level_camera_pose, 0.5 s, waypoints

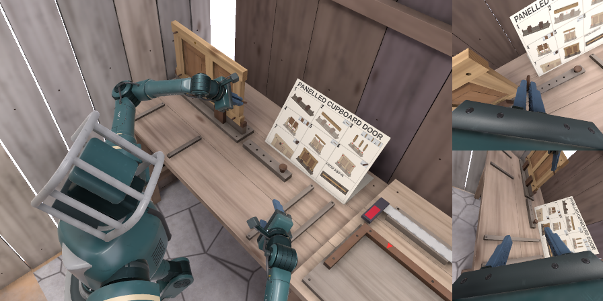R 136 945 577, -3 46 89, 45 -79 42, 67. L 53 896 1020, 62 68 40, 11 43 -90, 7. Base. Camera 1170, 1 75 66, 100 -1 0
R534736394497546589545421542067 L513724505562568540511543410007 B500500500

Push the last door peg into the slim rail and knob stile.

L501715518569542559557519420000
